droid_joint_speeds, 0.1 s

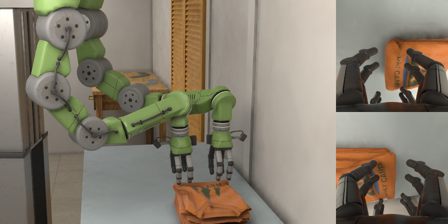R joints -31 -15 43 79 145 123 68, 411 32 883, 5 17 -98, -20 97 16, 60, tips 19 -38 146, 18 38 147, -18 38 147, -18 -38 147. L joints -15 7 40 51 143 121 -104, 542 59 878, -1 -7 -100, 20 -98 7, 59, tips 18 38 147, 18 -38 147, -18 -37 147, -18 37 147. Torso joints 789. Base. Camera 396 -1508 1425, -2 98 -21, 100 2 0

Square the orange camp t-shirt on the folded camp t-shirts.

[0.00, -0.09, 0.17, 0.07, -0.17, 0.22, -0.13, 0.47, 0.000, -0.027, 0.000, 0.000, 0.016, 0.000, 0.000, 0.017, 0.000, 0.000, -0.017, 0.000, -0.05, -0.03, 0.15, 0.02, -0.15, 0.18, -0.06, 0.48, 0.000, 0.016, 0.000, 0.000, -0.015, 0.000, 0.000, -0.015, 0.000, 0.000, 0.015, 0.000, 0.000, 0.000, 0.000, 0.00]
